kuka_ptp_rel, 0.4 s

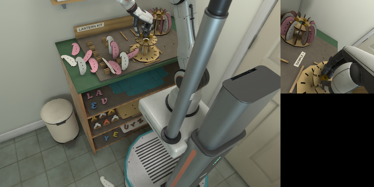R joints -7 21 99 -63 91 96, 596 -65 1011, 2 0 -100, -19 -98 0, 14, tips 21 49 177, 34 84 178, 9 84 178, -14 57 84, -30 57 76. Torso joints 533. Base. Camera -336 526 1699, 55 -37 -75, -49 -87 7

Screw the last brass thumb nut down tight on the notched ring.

PTP_REL {A1 5.66, A2 14.69, A3 -22.54, A4 0.80, A5 34.39, A6 13.82}
GRIP(0.0)
SET_thumb({thumb_x 0.3, thumb_y -3.6, thumb_z 1.1})
SET_index({index_x 0.4, index_y 2.3, index_z 0.9})
SET_ring({ring_x 0.1, ring_y 0.7, ring_z -2.1})
SET_little({little_x 0.0, little_y 0.8, little_z -1.7})
